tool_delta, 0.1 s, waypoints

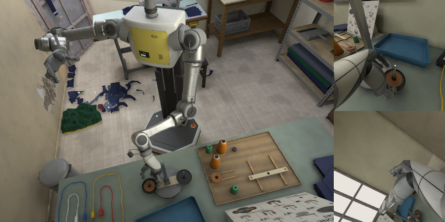R -470 498 652, 82 -8 -57, -57 5 -82, 104, tips 9 -10 133, 25 112 135, 7 113 135, -11 113 131. L -182 1035 347, -29 84 -47, -88 -4 47, 48, tips 12 -8 131, 17 -96 134, 7 -48 67, -11 -46 61. Base. Camera 1104, -7 79 61, 100 9 0

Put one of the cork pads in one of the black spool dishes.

R501498500500500500500 L475502455494500509496t500499500i499504499m500501506r500502506 B500500499
